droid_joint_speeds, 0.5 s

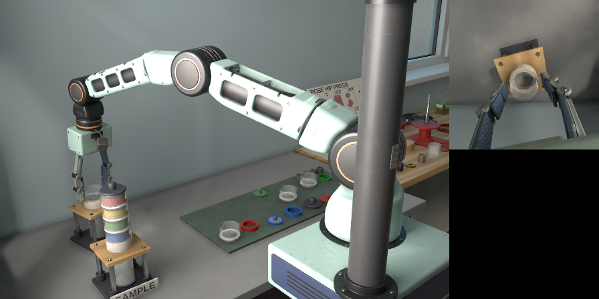R joints -21 66 0 41 -1 65 7, 711 249 933, 13 2 -99, -25 97 -1, 68. Torso joints 388. Base. Camera -412 620 1436, 76 -55 -34, -60 -80 -3

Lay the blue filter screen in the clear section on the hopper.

[0.08, -0.35, 0.01, 0.45, 0.00, -0.10, -0.08, 0.57, 0.000, 0.000, 0.000, 0.000]
